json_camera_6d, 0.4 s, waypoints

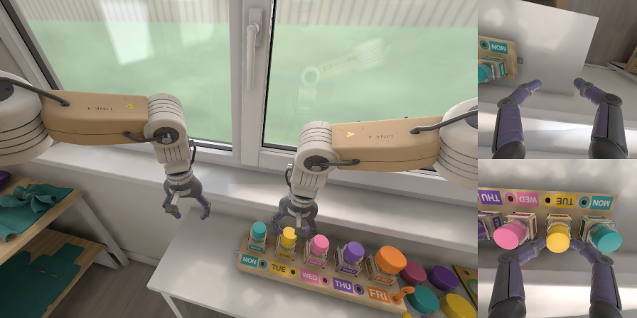R 147 209 553, 0 78 62, -97 -15 20, 36, tips 0 -26 145, 0 27 146. L -138 158 548, 0 79 61, -100 -3 4, 54, tips 0 35 146, 0 -35 147. Base. Camera 644, 0 -79 -61
{"right": {"position": [0.147, 0.209, 0.553], "rotation": [-0.248, 0.602, -0.759, -0.969, -0.151, 0.197], "gripper": 0.036, "thumb": [0.000, -0.026, 0.145], "index": [0.000, 0.027, 0.146]}, "left": {"position": [-0.138, 0.158, 0.548], "rotation": [-0.044, 0.614, -0.788, -0.999, -0.027, 0.035], "gripper": 0.054, "thumb": [0.000, 0.035, 0.146], "index": [0.000, -0.035, 0.147]}, "base": [0.000, 0.000, 0.000]}

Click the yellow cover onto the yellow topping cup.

{"right": {"position": [0.206, 0.187, 0.509], "rotation": [-0.222, 0.608, -0.762, -0.975, -0.134, 0.177], "gripper": 0.069, "thumb": [0.000, -0.042, 0.146], "index": [0.000, 0.043, 0.146]}, "left": {"position": [-0.137, 0.158, 0.547], "rotation": [-0.044, 0.615, -0.788, -0.999, -0.028, 0.035], "gripper": 0.053, "thumb": [0.000, 0.035, 0.146], "index": [0.000, -0.035, 0.146]}, "base": [0.000, 0.000, 0.000]}
